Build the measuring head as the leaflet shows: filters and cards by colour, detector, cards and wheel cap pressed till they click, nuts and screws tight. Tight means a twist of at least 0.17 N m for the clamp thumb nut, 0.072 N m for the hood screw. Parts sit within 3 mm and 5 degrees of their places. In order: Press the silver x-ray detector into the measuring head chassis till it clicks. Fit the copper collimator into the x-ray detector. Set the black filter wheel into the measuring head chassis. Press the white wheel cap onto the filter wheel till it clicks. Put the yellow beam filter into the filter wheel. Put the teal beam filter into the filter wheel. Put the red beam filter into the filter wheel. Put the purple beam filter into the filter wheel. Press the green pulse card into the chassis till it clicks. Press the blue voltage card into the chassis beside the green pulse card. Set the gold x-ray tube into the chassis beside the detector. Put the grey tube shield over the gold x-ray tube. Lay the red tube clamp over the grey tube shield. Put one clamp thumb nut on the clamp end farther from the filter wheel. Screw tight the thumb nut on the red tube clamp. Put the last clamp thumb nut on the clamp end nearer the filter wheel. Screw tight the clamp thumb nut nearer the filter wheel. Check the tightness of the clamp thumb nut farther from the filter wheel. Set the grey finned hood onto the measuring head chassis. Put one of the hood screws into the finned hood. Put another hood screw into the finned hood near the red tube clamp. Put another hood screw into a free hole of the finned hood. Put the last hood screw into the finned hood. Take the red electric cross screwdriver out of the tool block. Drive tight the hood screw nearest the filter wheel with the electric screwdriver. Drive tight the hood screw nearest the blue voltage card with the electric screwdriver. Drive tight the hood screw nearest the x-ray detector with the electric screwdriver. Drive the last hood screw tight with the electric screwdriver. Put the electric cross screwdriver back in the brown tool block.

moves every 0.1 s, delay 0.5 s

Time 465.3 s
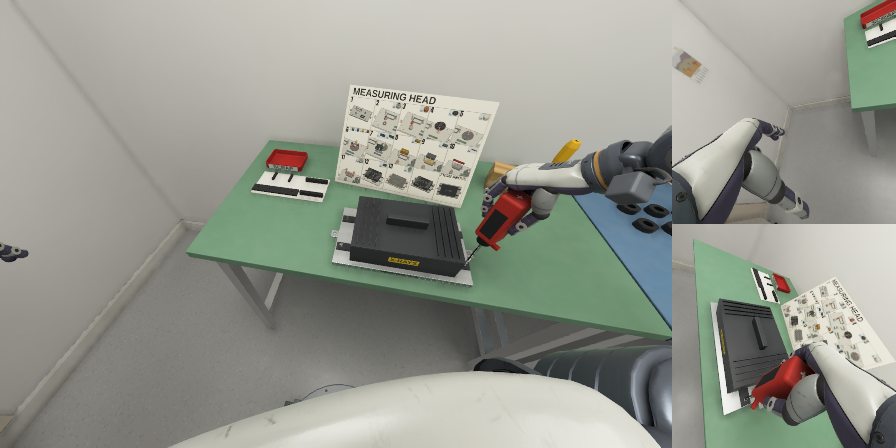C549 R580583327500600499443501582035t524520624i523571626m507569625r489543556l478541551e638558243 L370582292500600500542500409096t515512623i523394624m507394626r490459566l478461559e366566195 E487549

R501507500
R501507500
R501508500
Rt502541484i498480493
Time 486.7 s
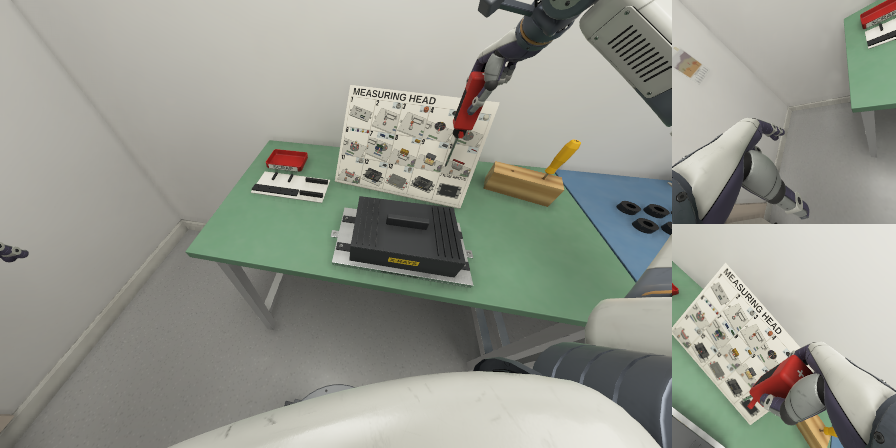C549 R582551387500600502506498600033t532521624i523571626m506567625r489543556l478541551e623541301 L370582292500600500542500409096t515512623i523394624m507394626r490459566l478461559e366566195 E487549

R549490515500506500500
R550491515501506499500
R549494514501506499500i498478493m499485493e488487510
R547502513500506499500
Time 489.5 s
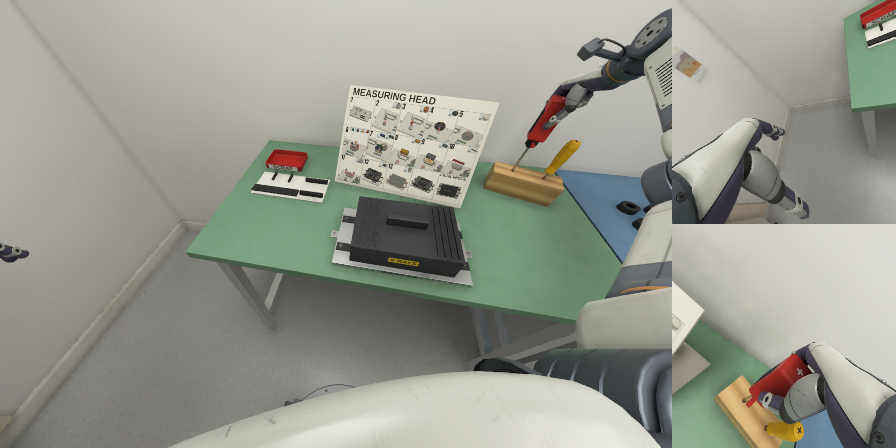C549 R646572407498600501516499599031t534522623i521571626m505566624r489543556l478541551e618545308 L370582292500600500542500409096t515512623i523394624m507394626r490459566l478461559e366566195 E487549

hold
R500498499500500500500
R500498499
hold
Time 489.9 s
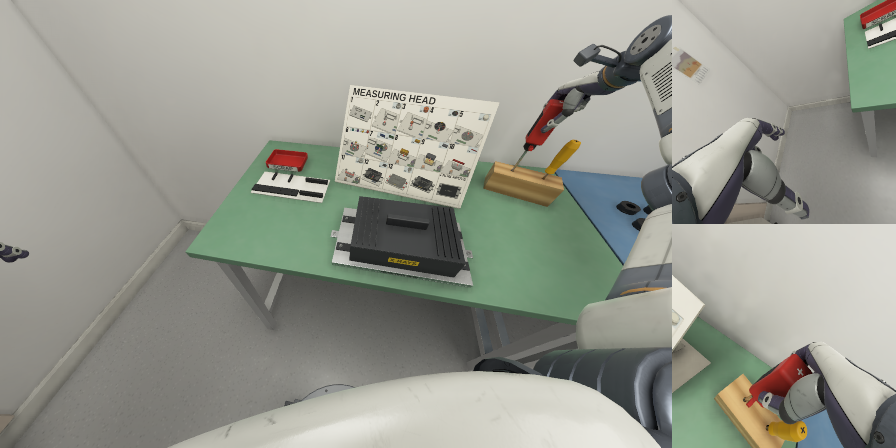C549 R646573406498600501516499599031t534522623i521571626m505566624r489543556l478541551e618546307 L370582292500600500542500409096t515512623i523394624m507394626r490459566l478461559e366566195 E487549

R499500500
R499505500
R500511499
R500517499
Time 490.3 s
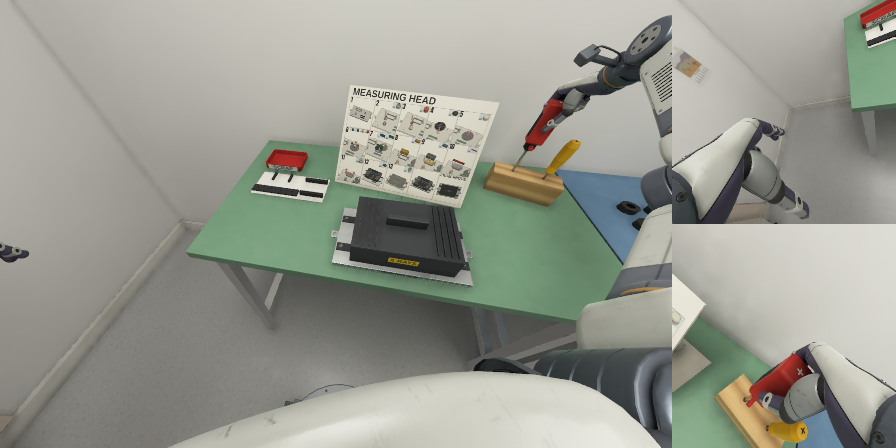C549 R646573406498600501516499599031t534522623i521571626m505566624r489543556l478541551e618546307 L370582292500600500542500409096t515512623i523394624m507394626r490459566l478461559e366566195 E487549

R500520499e505507494
R500519500e504504495
R500517499
R499512499
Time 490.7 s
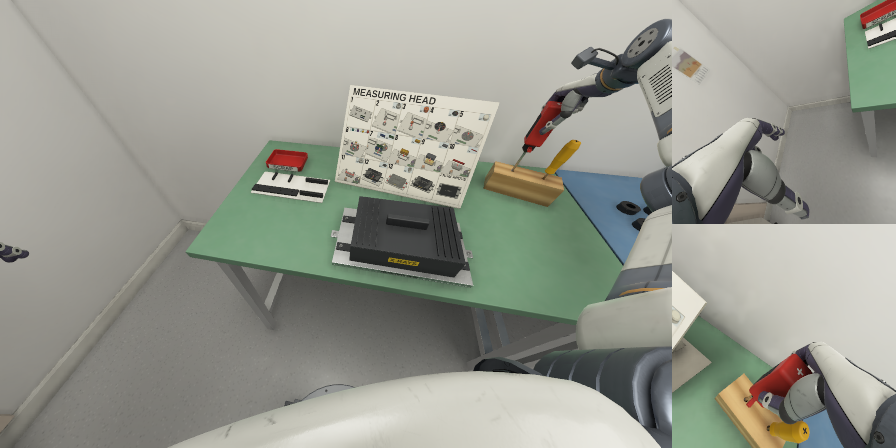C549 R646577406498600501516499599031t534522623i521571626m505566624r489543556l478541551e619547306 L370582292500600500542500409096t515512623i523394624m507394626r490459566l478461559e366566195 E487549

R500508500t494529491i500483495m500490496
R500503500t497510498i500494499m500496499
Rt500499500i500501500m500501500
Rt500497500i500503500m500503500
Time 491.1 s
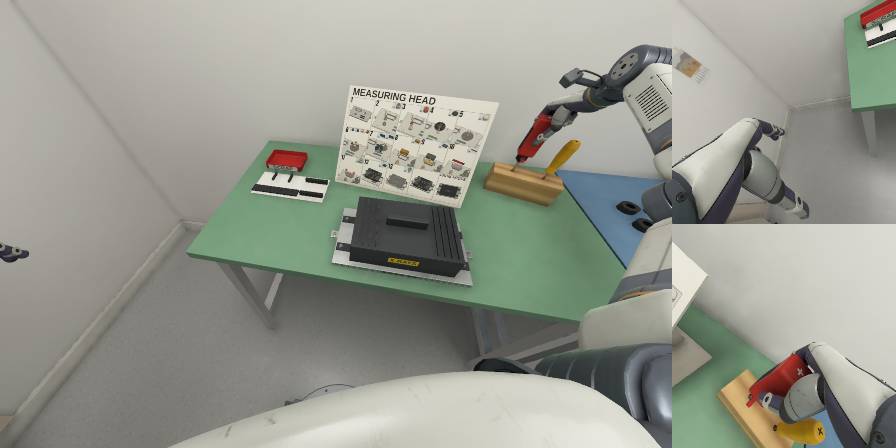C549 R646585406498600501516499599031t534522623i521571626m505566624r489543556l478541551e621551304 L370583292500600500542500409096t515512623i523394624m507394626r490459566l478461559e366566195 E487549

Rt500496500i500505500m500505500
R500501500t492485500i501517499m500519500r500498504l500499504
Rt486482501i502519500m501521501r500499503l500499503
Rt485488501i502511500m501516500r501498507l501498506
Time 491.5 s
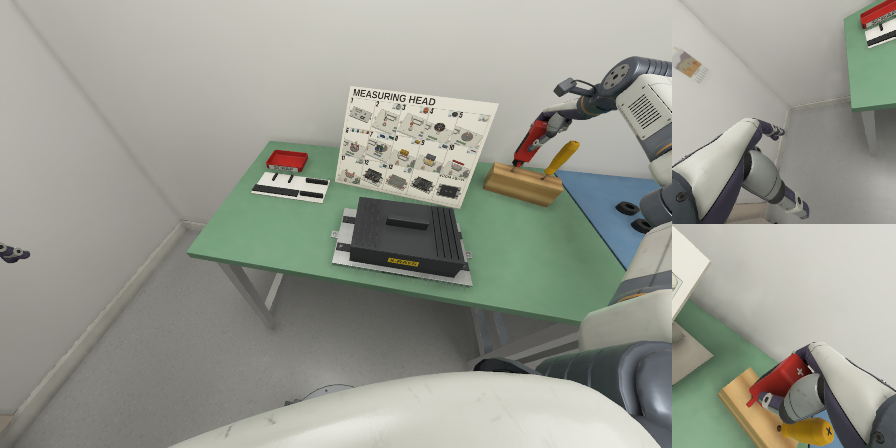C549 R646587407498600502516499599034t534520623i521572626m505567625r489543556l478541551e621551304 L370583292500600500542500409096t515512623i523394624m507394626r490459566l478461559e366566195 E487549

Rt489496501l501500503
Rt494500500r500500504l500500503
Rr500500502l500500502
Rr500500502
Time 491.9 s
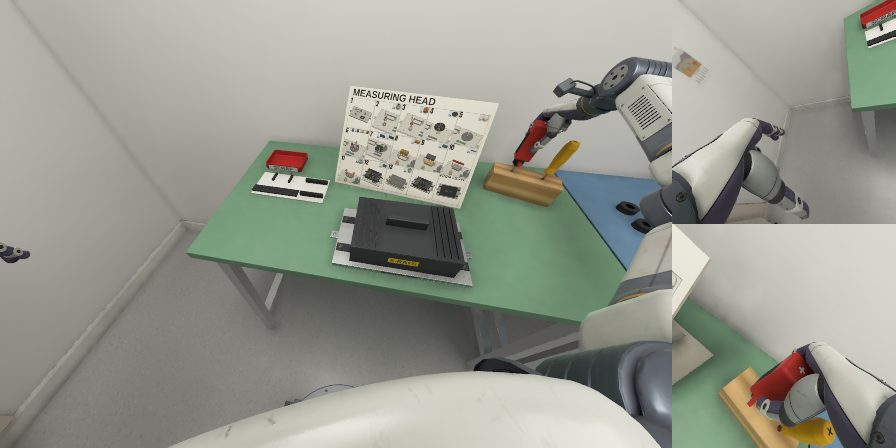C549 R646588406498600501516499599064t527507624i522588625m505584625r489541559l478540554e621551304 L370583292500600500542500409096t515512623i523394624m507394626r490459566l478461559e366566195 E487549

Rt499500500
Ri501500500r500500501l501500501
hold
hold
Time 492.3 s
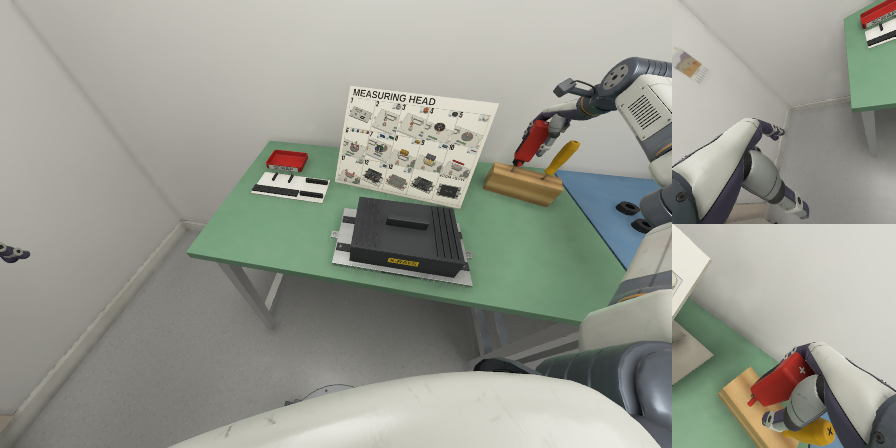C549 R646588406498600501516499599072t516503624i523590626m506590625r490540565l478540558e621551304 L370583292500600500542500409096t515512623i523394624m507394626r490459566l478461559e366566195 E487549

R500493500
R500485500
R500479500
R500475500
R500468500
R500461498t500494500i500506500m501506500
R501457492t500485498i499513499m501516500
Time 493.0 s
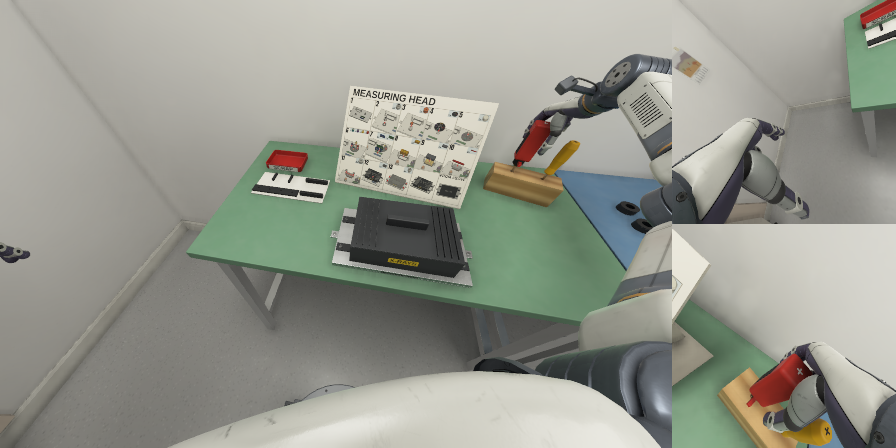C549 R646585406498600501516499599072t515503624i524590626m506590625r490540566l479540559e621550305 L370583292500600500542500409096t515512623i523394624m507394626r490459566l478461559e366566195 E487549

R504459483
R507470469t500491499m500509500
R510483458i500504499
R512493455
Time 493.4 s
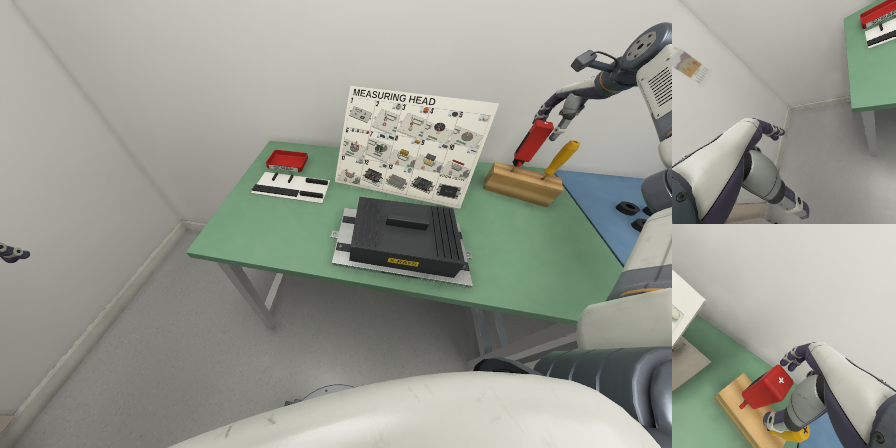C549 R646569406498600502516499599080t515499624i524594626m506594625r490540566l479540559e618545307 L370583292500600500542500409096t515512623i523394624m507394626r490459566l478461559e366566195 E487549

R510496460
R507498470
R504499479
R502500489
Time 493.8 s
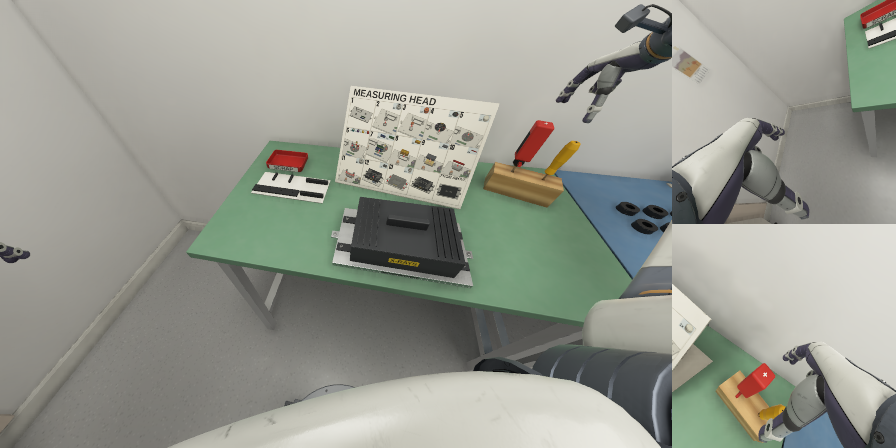C549 R649557392498600502516498599096t515487623i523605624m507607625r490540566l479540559e624543299 L370583292500600500542500409096t515512623i523394624m507394626r490459566l478461559e366566195 E487549

hold
hold
hold
hold
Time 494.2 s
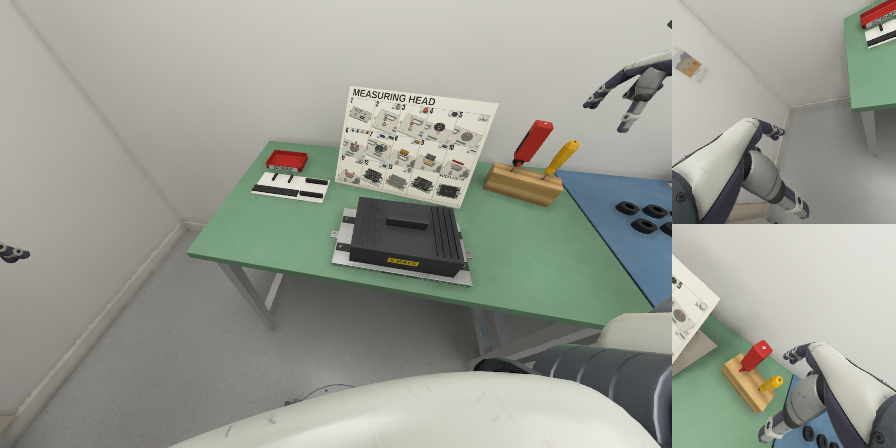C549 R652556381498600502516498599096t515488623i523606624m507607625r490540566l479540559e631548287 L370583292500600500542500409096t515512623i523394624m507394626r490459566l478461559e366566195 E487549

hold
hold
hold
hold
